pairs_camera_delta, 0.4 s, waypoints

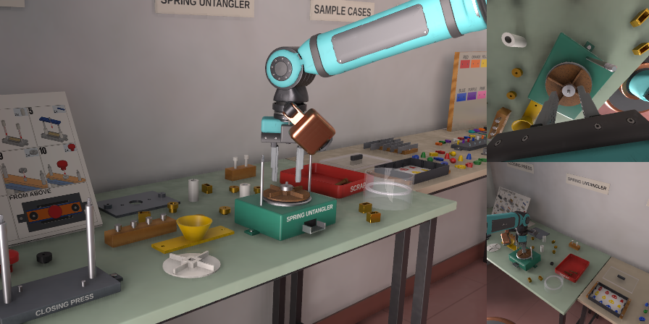R 90 28 1171, -3 97 22, 100 4 -6, 38. Camera 396, 2 -97 -23

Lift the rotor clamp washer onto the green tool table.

position x=+1 y=+17 z=+3 rotation rx=+0.0 ry=-0.1 rz=-0.2
